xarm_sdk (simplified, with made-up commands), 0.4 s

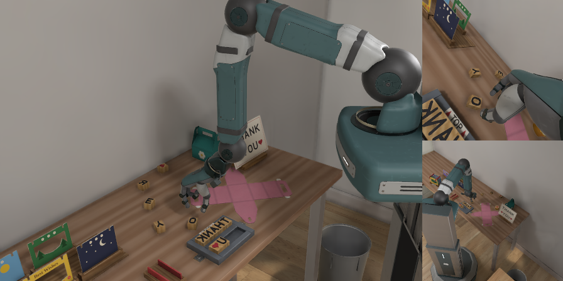R 511 -152 62, 1 3 -100, 92 -39 0, 23, tips 15 21 124, 15 73 126, 7 44 74. Base. Camera 347 900 811, 9 -89 -45, -100 -9 -3
arm.set_servo_cartesian([510.7, -152.1, 62.4, 180.0, -1.6, 67.2])
arm.set_gripper_position(200)
arm.move_thumb(15.0, 20.8, 124.1)
arm.move_index(15.4, 73.1, 125.5)
arm.move_middle(6.6, 43.6, 73.9)
base.move(0.0, 0.0, 0.0)

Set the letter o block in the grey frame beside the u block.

arm.set_servo_cartesian([510.9, -153.5, 59.3, 180.0, -1.6, 67.2])
arm.set_gripper_position(202)
arm.move_thumb(14.4, 20.9, 124.1)
arm.move_middle(6.6, 43.7, 74.1)
